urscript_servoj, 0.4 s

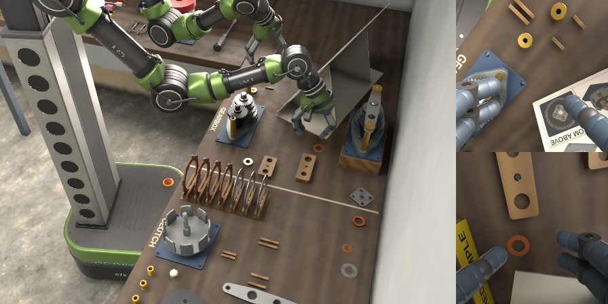R joints -6 29 81 -16 -73 -157, 695 -184 911, -1 0 -100, -95 30 1, 45, tips 0 -32 145, 12 30 147, -12 30 147. L joints -24 18 110 -28 -99 -144, 548 64 979, -3 -1 -100, 92 40 -3, 57, tips 0 38 146, 12 -37 146, -12 -37 146. Torso joints 624. Base. Camera 548 -1189 1863, -7 69 -72, 100 9 -1
servoj([-0.1070, 0.5079, 1.4087, -0.2743, -1.2813, -2.7375]) # right
rq_move(164) # right
set_thumb([0.000, -0.032, 0.145]) # right
set_index([0.012, 0.030, 0.147]) # right
set_middle([-0.012, 0.030, 0.147]) # right
servoj([-0.4216, 0.3192, 1.9247, -0.4835, -1.7306, -2.5149]) # left
rq_move(139) # left
set_thumb([0.000, 0.038, 0.146]) # left
set_index([0.012, -0.037, 0.146]) # left
set_middle([-0.012, -0.037, 0.146]) # left
set_torso([0.624])
set_base([0.000, 0.000, 0.0000])

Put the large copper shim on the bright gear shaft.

servoj([-0.1278, 0.5823, 1.2073, -0.2275, -1.1276, -2.7951]) # right
servoj([-0.2354, 0.4037, 1.8144, -0.5727, -1.7501, -2.4015]) # left
set_thumb([0.000, 0.037, 0.146]) # left
set_middle([-0.012, -0.038, 0.146]) # left
set_base([0.000, 0.000, -0.0002])
